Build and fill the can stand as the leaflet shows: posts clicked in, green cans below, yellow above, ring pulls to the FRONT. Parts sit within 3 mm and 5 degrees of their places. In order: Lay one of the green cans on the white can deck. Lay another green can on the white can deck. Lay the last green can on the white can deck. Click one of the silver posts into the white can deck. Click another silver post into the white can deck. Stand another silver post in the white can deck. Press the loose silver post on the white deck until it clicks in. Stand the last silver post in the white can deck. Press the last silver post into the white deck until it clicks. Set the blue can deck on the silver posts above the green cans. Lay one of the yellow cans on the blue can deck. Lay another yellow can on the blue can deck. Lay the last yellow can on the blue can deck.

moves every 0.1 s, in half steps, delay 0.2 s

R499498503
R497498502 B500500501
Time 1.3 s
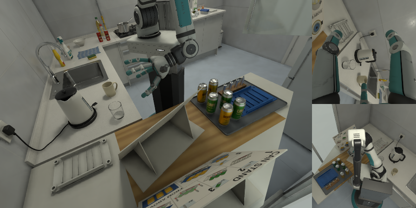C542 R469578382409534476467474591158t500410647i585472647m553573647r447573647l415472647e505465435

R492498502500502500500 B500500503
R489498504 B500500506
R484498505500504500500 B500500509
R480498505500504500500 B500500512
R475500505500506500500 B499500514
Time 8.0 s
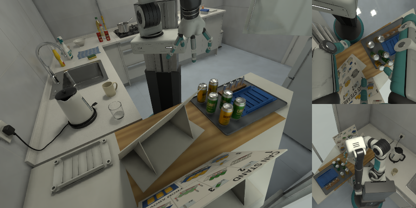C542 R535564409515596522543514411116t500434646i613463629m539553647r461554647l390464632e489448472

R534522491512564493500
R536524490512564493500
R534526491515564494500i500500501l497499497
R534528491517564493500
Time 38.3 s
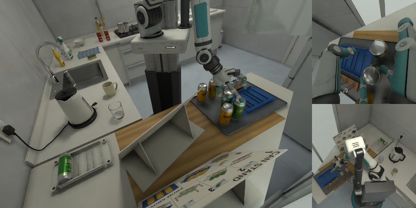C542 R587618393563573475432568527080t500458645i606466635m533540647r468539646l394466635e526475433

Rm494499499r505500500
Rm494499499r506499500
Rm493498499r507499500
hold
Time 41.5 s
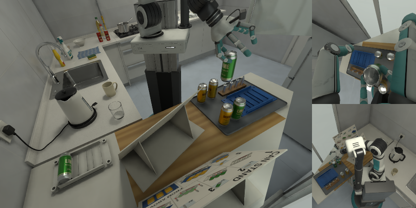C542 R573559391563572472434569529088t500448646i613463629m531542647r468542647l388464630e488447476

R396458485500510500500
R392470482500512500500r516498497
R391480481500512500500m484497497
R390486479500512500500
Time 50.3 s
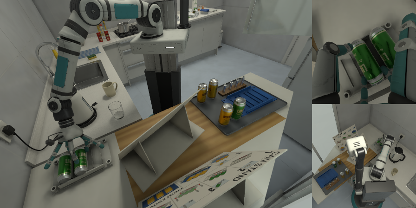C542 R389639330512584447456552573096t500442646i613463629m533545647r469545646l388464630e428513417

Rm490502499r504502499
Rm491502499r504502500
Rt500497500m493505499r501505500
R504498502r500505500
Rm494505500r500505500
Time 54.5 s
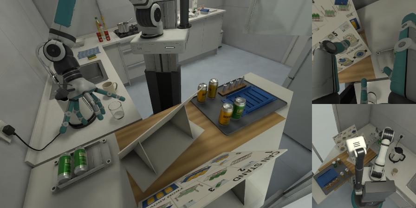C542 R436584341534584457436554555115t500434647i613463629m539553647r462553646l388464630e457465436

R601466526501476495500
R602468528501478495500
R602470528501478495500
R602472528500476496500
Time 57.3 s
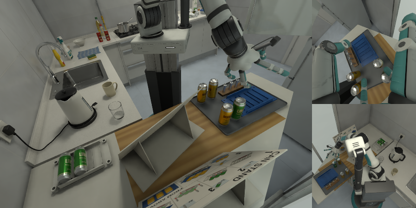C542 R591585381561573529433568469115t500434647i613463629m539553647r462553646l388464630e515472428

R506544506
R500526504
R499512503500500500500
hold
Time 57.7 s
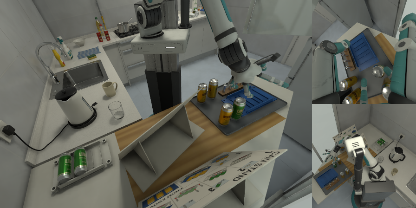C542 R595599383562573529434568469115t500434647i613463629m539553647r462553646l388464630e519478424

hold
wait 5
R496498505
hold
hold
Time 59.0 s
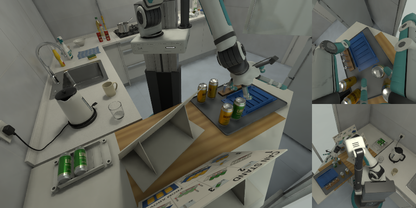C542 R595600383562573529434568469115t500434647i613463629m539553647r462553646l388464630e520480423

R498554501498500501500t500503500m499499500r501498500
R498548504t500504500m498497500r502497500
R499540503t500505500m498498500l500500501
R499528503t500500499m500500499r501499500l499500499
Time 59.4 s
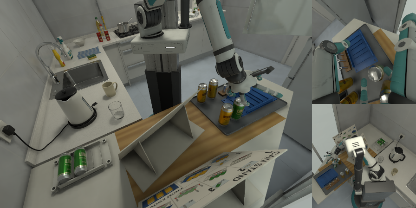C542 R595612382561573530434568468114t500435647i613463629m539553647r462553646l388464630e523487418

R498518501t500497500r500499500
Rt500501500i499500500m498497500r502497500l501500501
R498500504t500500501i500500499m499499500r500499500l498499498
Rt500502500i500500499m499498500r501499500
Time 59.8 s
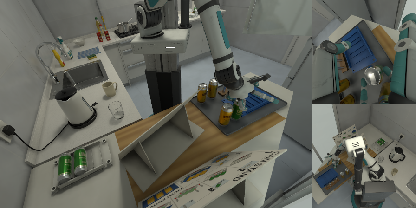C542 R595618382561573529434568468111t500436647i612463630m538552646r463550646l390464632e524490417

Rt500505500i499501501m497496500r503496500l499500499
Rt500502500i501500500m499498500r501499500l498499498
Rt500501500m498497500r502498500l499500499
Rt500501500m499499500l498499498
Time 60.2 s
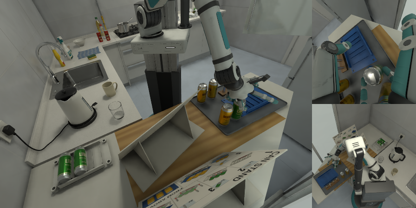C542 R595618382561573529434568468102t500440647i612464630m535548646r465547646l389464631e524490417

Rr501499500
Rt500505500i498501502m497496500r503496500l501500501
Rt500502500i499500500m499499500r500499500l500500499
Rt500503500m498497500r502497500l501500500
Rt500505499i497501502m496495500r503496500l502501502
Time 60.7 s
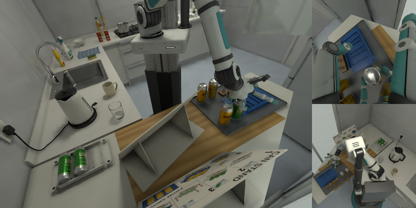C542 R595618382561573529434568468097t500443647i611464630m534546646r467545646l388463630e524490417

Ri494502505m496496500l504502504
Rt500506499m496495499r504495499l505502504
Ri494502505m496495499l506502505
Rt500508499i494502505m493492499r507492499l506502504
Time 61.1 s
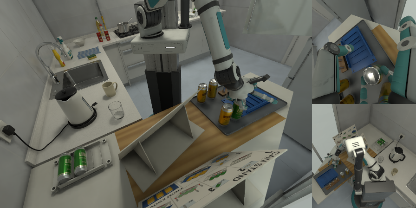C542 R595618382561573529434568468091t500448646i607465634m533544647r467543647l393466635e524490417

Rt500500501i507498494m499501500r501501500l492497493
Rt500500501i508498494m497499500r502499500l491497492
Rt500497501i509497493m496499500r503500500
Rr504499500l496499496
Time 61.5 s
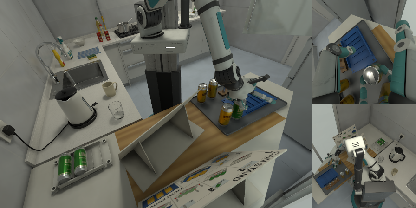C542 R595618382561573529434568468087t500452646i609465633m533542646r467542646l391465633e524490417

Rt500499500m495497500r505498500l498499498
Rm495497500r506498500
Rm494497500
Rr507498500
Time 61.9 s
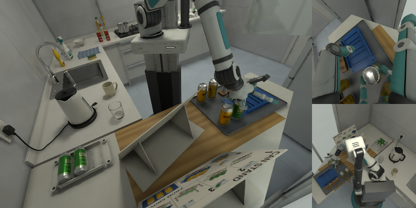C542 R595618382561573529434568468087t500451646i612464630m532542647r468542647l387463629e524490417

Rm493497499
R498494501r508497499
R498482501m492497499r508497499
R499466503r509497499
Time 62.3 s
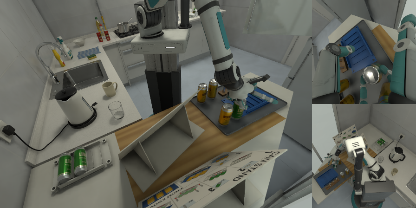C542 R595618382561573529434568468087t500450646i612464630m532541647r468541647l387463629e524490417

R498454504m491496499
R498450504
R498454501m490496498r510496498
R499462503
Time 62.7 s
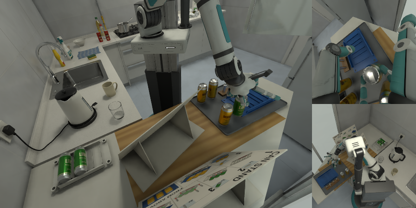C542 R595610382561573529434568468086t500450646i612464630m532541647r468542647l387463629e522485420

R499472503m489496498r511496498
R499482503
Rm488496498r512496498
R497496502
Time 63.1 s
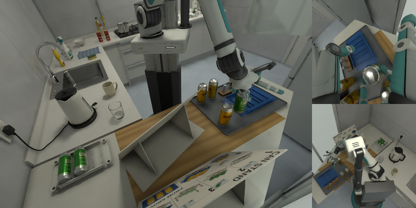C542 R595604382561573529434568468086t500450646i612464630m532541647r468541647l387463629e521482422

hold
Rm487496498r513496498
R499492503
R499470503m486496498r514495498
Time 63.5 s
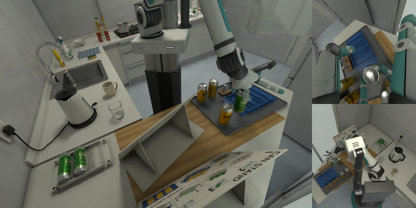C542 R595604382561573529434568468086t500450646i612464630m532541647r468541647l387463629e521481422

R498442504
R497412502m485495497
R492394502t500497500m486497497r513497498
R486386499m486498497r513498497
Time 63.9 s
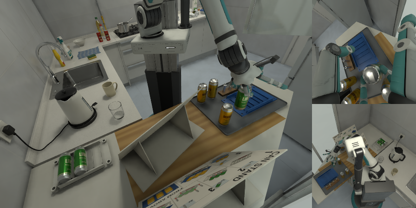C542 R595594382561573529434568468086t500450646i612464630m532541647r469541647l387463629e518475426

R479386496r513498498
R467390492500506500500r514498498
R453394488500510500500m486498498r514498498
R441402486499514498500
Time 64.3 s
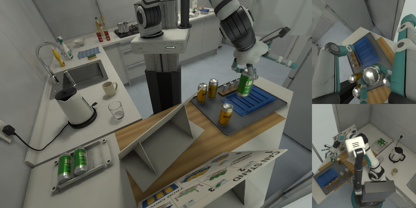C542 R589567381562573527433568470089t500448646i612464630m531542646r468542647l387463629e510465436

R430410483499518498500r514498498
R419424481500520500500
R412434477500522500500r515498498
R404446475499524498500
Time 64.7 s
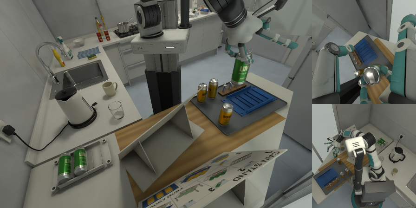C542 R576551376566573519431568478089t500448646i612464630m531542646r468542647l387463629e499456446

R399454474499524498500
R396466473500524500500r515497498
R395474472500526500500
R392482471499526498500m485497498
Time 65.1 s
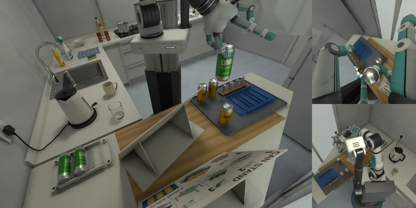C542 R555542370569572507429569491090t500448646i612464630m532543646r469543647l387463629e491452454

R390490472499526498500
R390496472500526500500
R392500471500526500500r515496497
R392504471498526501500
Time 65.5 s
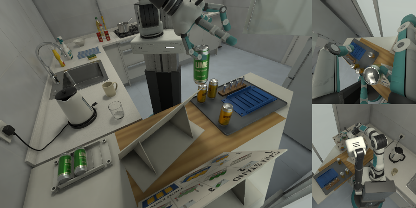C542 R533540363570571493429571505090t500448646i612464630m532543646r469543647l387463629e485450458

R393510473498526501500r516496497
R393514473500526500500
R393516473500526500500m484496498
R393520473499526498500
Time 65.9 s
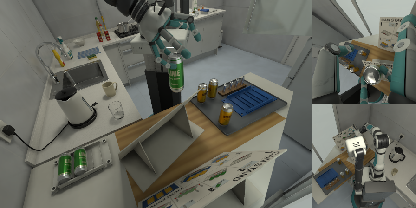C542 R510542355568570480432571518090t500448646i612464630m532543647r469543646l387463629e480451457

R393522473497524499500r516496498
R395526472498524501500
R396528473500526500500m484495498r516495498
R397532475500526500500
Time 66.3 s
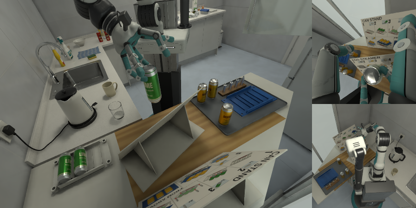C542 R485549347563569466438572531090t500448646i612464630m532544647r469543647l387463629e474453452

R397532475498526501500
R399534474498524501500m483494497r516495497
R400538473499524498500
R400542473499526498500
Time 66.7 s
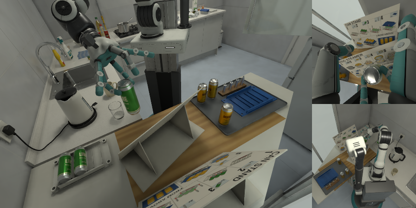C542 R465555341557569456444573540090t500448646i612464630m532544647r469543647l387463629e467457446

R401544475500526500500
R404544475500524500500
R406548474500524500500r516495497
R409552475498524501500
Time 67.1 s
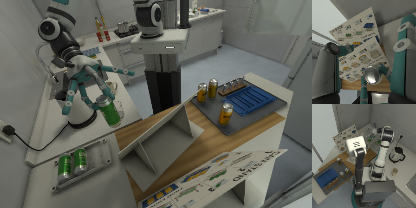C542 R444565334550568446453573549090t500448646i612464630m532543647r469543647l387463629e457463439

R410556477498524501500m482494497
R412560477500524500500m482493496
R417564477500524500500
R428568480498522501500
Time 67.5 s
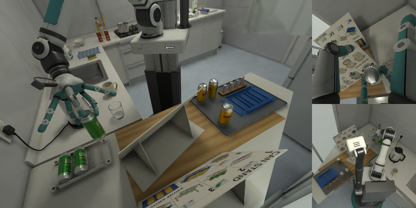C542 R424578328540567438463574556090t500448646i612464630m532543647r469543647l387463629e447473432

R439568483498518501500
R457560490r517495497
R476548495500504500500
R490530499
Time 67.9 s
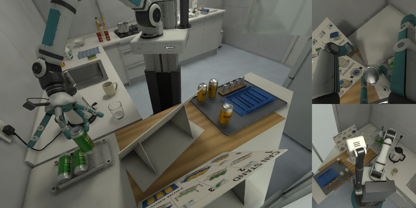C542 R411592324533567434470574560089t500448646i612464630m531542646r468543647l387463629e439484426

R497516502
hold
R501498502
Rr518494496
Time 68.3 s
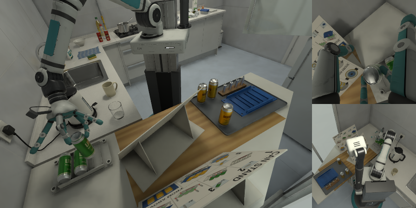C542 R409598324532567433471574560089t500448646i612464630m531542646r468543647l387463629e437487424

hold
hold
hold
R502510503m482495497
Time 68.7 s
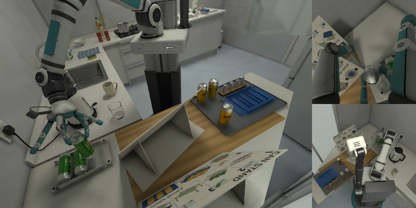C542 R409598323532567433471574560089t500448646i612464630m531542646r469542646l387463629e437487424

R504526502t500498500m482496497r517496497
R503542501r517497497
R503550501m482497497
R501550502
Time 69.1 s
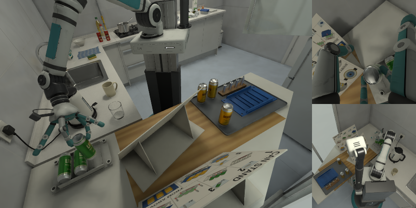C542 R409603323532567433471574560090t500446646i612464630m531542646r469542646l387463629e436491423

R500544504m483497497r517497497
R499532510
R496520516
R488508528501500502500
